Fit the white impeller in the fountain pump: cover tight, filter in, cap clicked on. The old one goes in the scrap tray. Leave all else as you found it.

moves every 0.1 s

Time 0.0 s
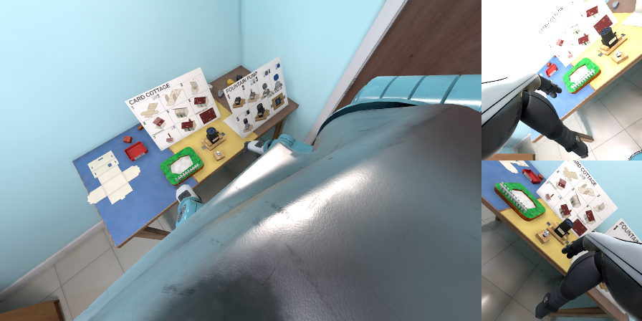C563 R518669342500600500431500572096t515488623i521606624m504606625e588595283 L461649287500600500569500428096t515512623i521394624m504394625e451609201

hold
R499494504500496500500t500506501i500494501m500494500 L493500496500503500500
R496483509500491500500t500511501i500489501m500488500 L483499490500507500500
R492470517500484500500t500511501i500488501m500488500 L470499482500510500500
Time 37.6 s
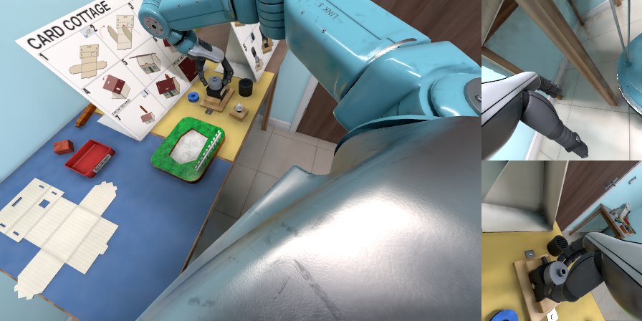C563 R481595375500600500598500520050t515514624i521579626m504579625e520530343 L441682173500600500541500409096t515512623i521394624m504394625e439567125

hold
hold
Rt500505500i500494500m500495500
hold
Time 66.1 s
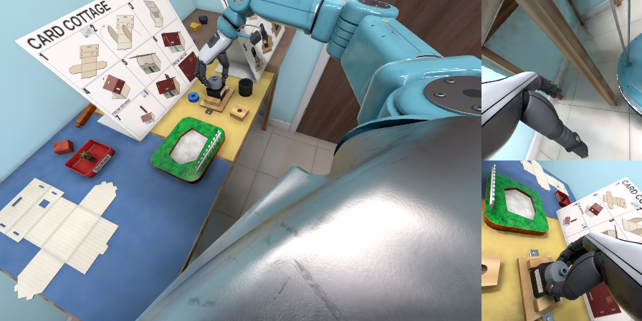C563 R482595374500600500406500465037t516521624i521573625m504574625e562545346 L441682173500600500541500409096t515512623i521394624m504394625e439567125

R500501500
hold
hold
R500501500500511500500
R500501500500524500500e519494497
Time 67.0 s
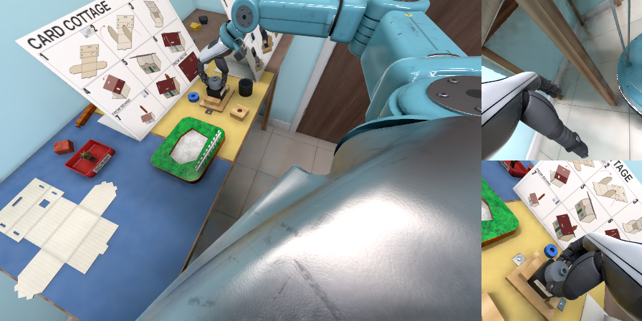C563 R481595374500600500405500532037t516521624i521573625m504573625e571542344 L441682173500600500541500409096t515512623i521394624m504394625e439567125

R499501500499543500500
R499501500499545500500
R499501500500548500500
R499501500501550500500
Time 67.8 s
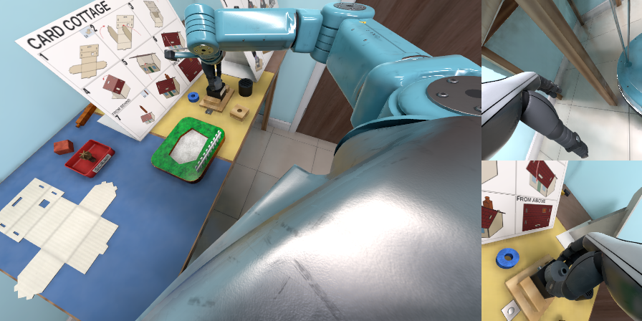C563 R480595375499600500516500599037t516521624i521573625m504573625e553547347 L441682173500600500541500409096t515512623i521394624m504394625e439567125

R500501501500551499500e452502498
R500502501500551499500t501528492e454491497
R500502501500550499500e456482496
R500501501500550499500e458478494
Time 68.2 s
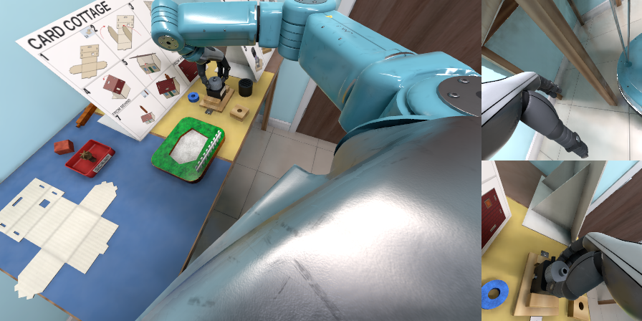C563 R481595375500600500578500562037t515521624i521572625m504574625e534544346 L441682173500600500541500409096t515512623i521394624m504394625e439567126

R501501501500547500500e461479493
R501501500500539500500e470484492
R500501500500528500500e478491493
R500501500500514500500
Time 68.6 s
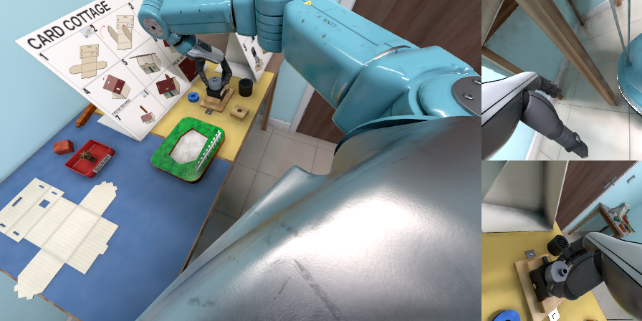C563 R481595376500600500599500516037t514521624i521572625m504574625e521537343 L441682173500600500541500409096t515512623i521394624m504394625e439567125

R500501500500504500500
hold
Rt504529492
Rt502519495i499487497m501494498
R500501500499500500500t500505500i500497500m500498500
R500501500499501500500t500499500i500501500m500501500e498496499
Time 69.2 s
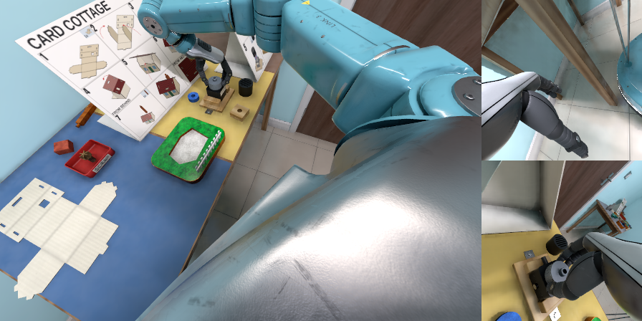C563 R481595376500600500599500514038t514520624i521573625m504574625e520537343 L441682173500600500541500409096t515512623i521394624m504394625e439567125

R499501500500502500500t500499500i500502500m500501500e498495498
Rt500499500i500502500m500502500e497496499
R500501500500501500500t500498500i500502500m500502500
R500500500500497500500t500494500i500505500m500506500
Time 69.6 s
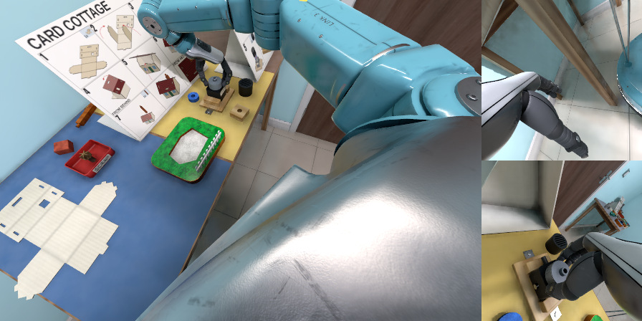C563 R481595375500600500599500512043t514518624i522575626m504576625e519535342 L441682173500600500541500409096t515512623i521394624m504394625e439567125

R500500500500484500500t501495500e510492504
R499500500500469500500t501497500m500502500
R499499499500457500500m500499500
R499499499500450500500
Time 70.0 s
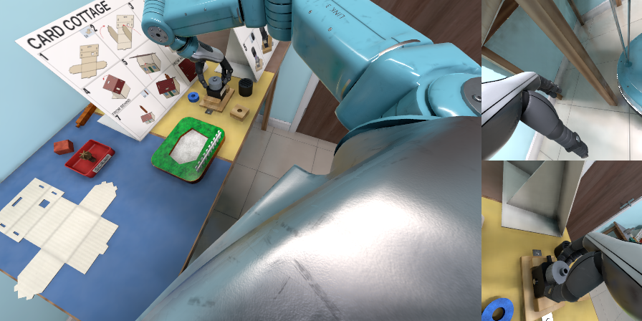C563 R480595375500600500587500550051t515514624i522580626m504580625e526531345 L441682173500600500541500409096t515512623i521394624m504394625e439567125

R500500499499447500500e540486508
R500500498499447500500t500501500
R500500498500447500500
R501500498500446501500
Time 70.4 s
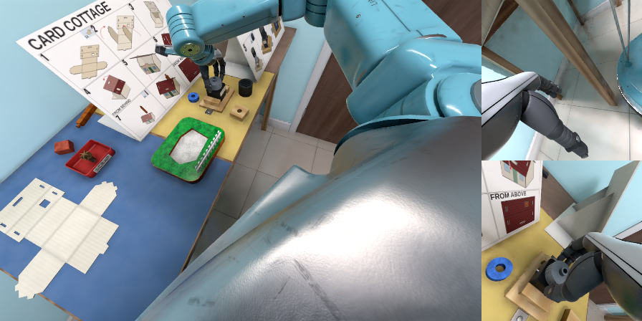C563 R480596375501600500536500593051t515514624i522580626m504580625e544528348 L440682173500600500541500409096t515512623i521394624m504394625e439568126

R501499499499446501500e549499499
R501499499499446500500
R501500499500446500500e541502494
R501500500500449501500
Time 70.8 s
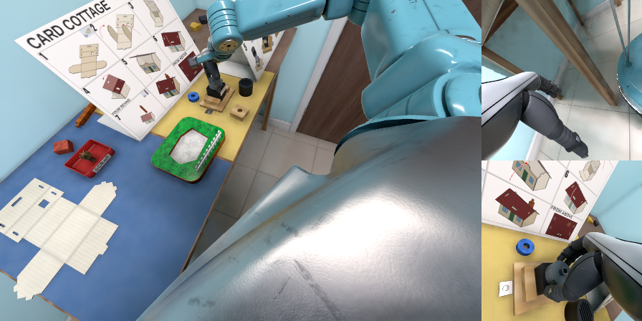C563 R481595374501600500449501586050t515514624i522580626m504580625e564527346 L441681173500600500541500409096t515512623i521394624m504394625e439567125

R502500500499455501500
R501499501499461501500
R501499502499464500500
R501500502500465500500
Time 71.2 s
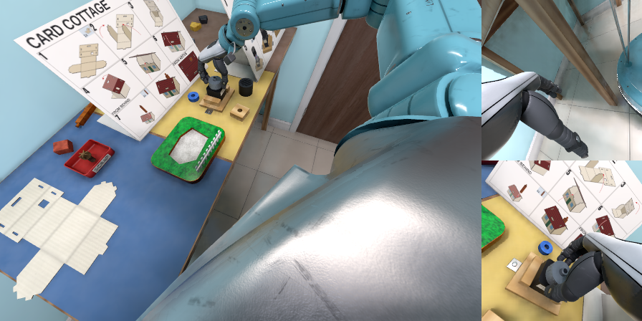C563 R481595374501600500409501541050t515514624i522580626m504580625e570528345 L441681173500600500541500409096t515512623i521394624m504394625e439567125

R501500502500465501500
R501500501500466501500
R500499500500467500500
R500500499500472500500
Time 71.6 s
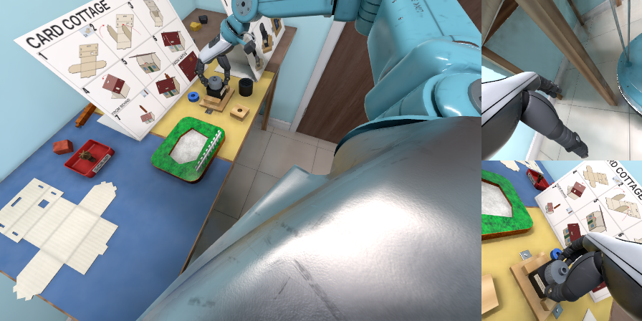C563 R482594374500600500400500493050t515514624i522580626m504580625e567532346 L441681173500600500541500409096t515512623i521394624m504394625e439567125

R500500500500484500500
R500500500
hold
R500500500500500500500
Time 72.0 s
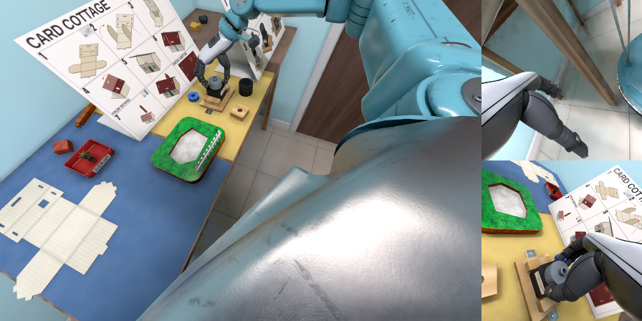C563 R482594374500600500402500479050t515514624i522580626m504580625e565533347 L441681173500600500541500409096t515512623i521394624m504394625e439567125

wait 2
Rt500504500i499496500m500496500
Rt500505500i499495500m500495500
Rt500505500i500495500m500495500
Rt500504500i500494500m500495500
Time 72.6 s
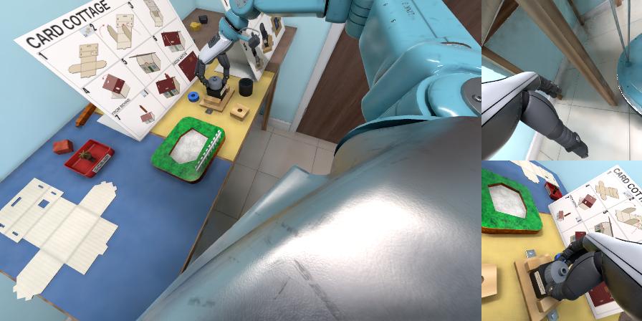C563 R482594374500600500402500479043t515518625i521576626m504576625e565533347 L441681173500600500541500409096t515512623i521394624m504394625e439567125

Rt500504500i500499500m501500500
Rt500502500i500498500m500499500
Rt501513497i500491498m500496498
Rt502523494i499484496m500491497
R500500500500504500500t502527492i499481495m501490497
R500500500500515500500t501518496i499487497m501493499
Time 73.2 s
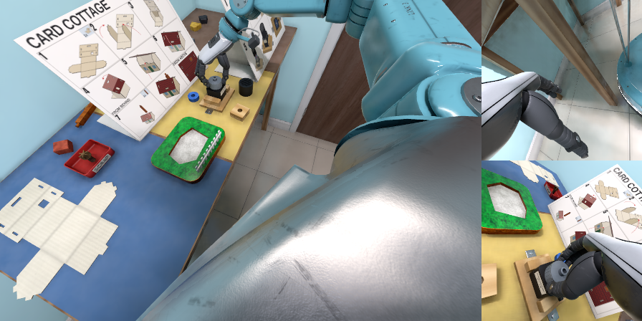C563 R482594374500600500402500481037t516522624i521573625m504574625e565533346 L441681173500600500541500409096t515512623i521394624m504394625e439567125

R500500500500525500500
R500500500500532500500t501519495
R500501500500535500500t502522494i500485496m500492497
R499501500500536500500t502525493i499483496m500490497
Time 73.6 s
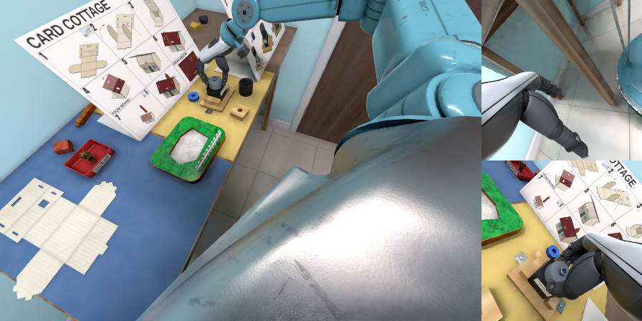C563 R481594374501600500403500524037t515522624i521573625m504574625e570530345 L441681173500600500541500409096t515512623i521394624m504394625e439567125

R499500500500537500500t502526492i499482495
R499500500500538500500
R499500500500541500500
R499500501500546500500
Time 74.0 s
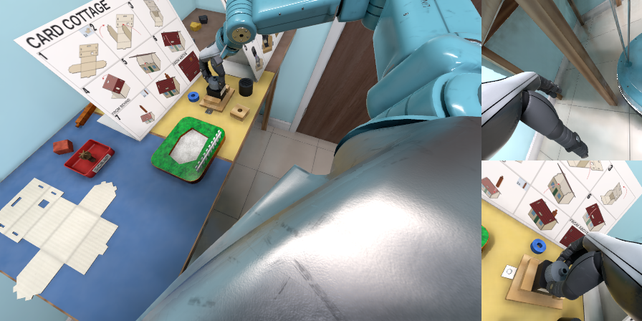C563 R481594374501600500425501566037t515522624i521573625m504574625e568529345 L441681173500600500541500409096t515512623i521394624m504394625e439567125

R499500501500551500500
R499500501500554500500
R499500501500554500500
R500500502500554500500
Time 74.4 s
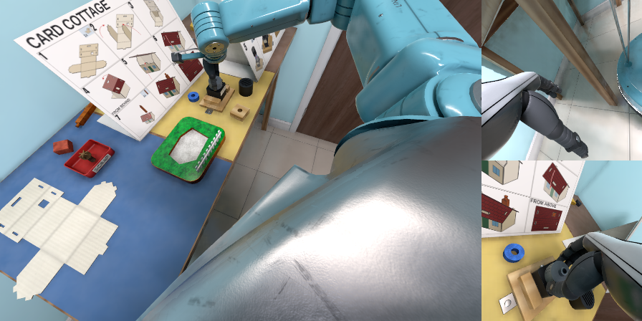C563 R481594374500600499499501600037t515522624i521573625m504574625e553530348 L441681173500600500541500409096t515512623i521394624m504394625e439567125

R500500502500555500500e450501498
R500500501500555499500
R500500501501554499500
R501501501500553499500e456498490
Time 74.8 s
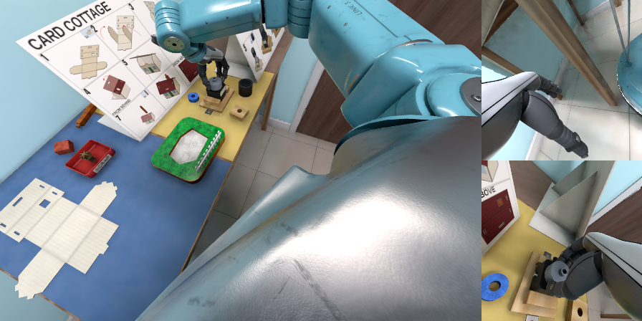C563 R480595375500600499564501577037t515521624i521573625m504574625e533533347 L440682173500600500541500409096t515512623i521394624m504394625e439568126

R501500501500549500500e460491489
R501500500501540500500e467493490
R500500500500528500500
R500500500500514500500
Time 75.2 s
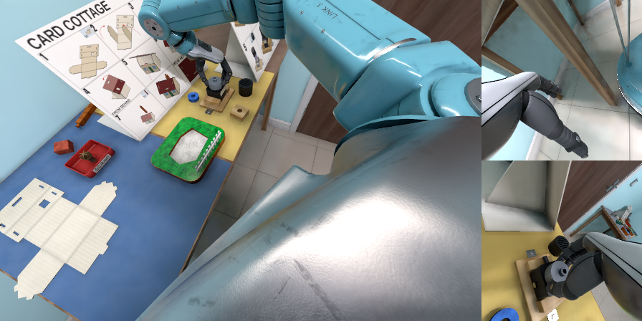C563 R481595375500600500598500518037t515521624i521573625m504574625e519530342 L441682173500600500541500409096t515512623i521394624m504394625e439567125

Rt502525493i499484496m500491498
Rt502522494i499486497m500492498
Rt502518496i499488498m500494499
R500500500500500500500t501511498i500493499m500496499
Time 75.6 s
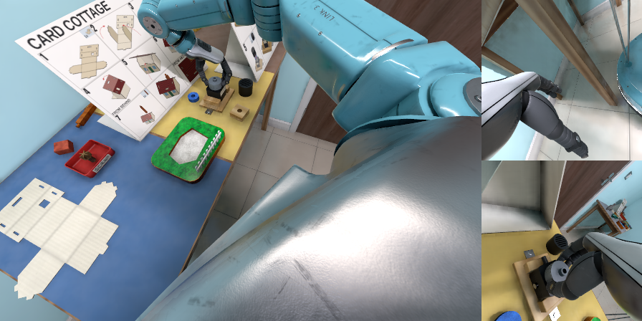C563 R481595375500600500599500515037t516521624i521573625m504574625e519531342 L441682173500600500541500409096t515512623i521394624m504394625e439567125

R500500500500501500500t500502500i500498500m500499500
R500500500500502500500t500499500i500500499m500501500
R500500500500502500500t500499500i500501500m500501500
R500500500500502500500t500499500i500502500m500502500
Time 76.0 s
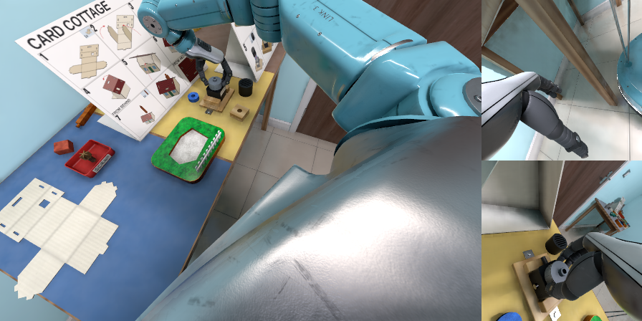C563 R481595375500600500599500512041t515519624i521575625m503576625e518531342 L441682173500600500541500409096t515512623i521394624m504394625e439567125

Rt500498500i500502500m500503500
R499500500500496500500t500494500i500505500m500505500
R499500500500482500500t500495500i500504500m501503500e510490503
R500500500500468500500t500497500i500502500m501501500
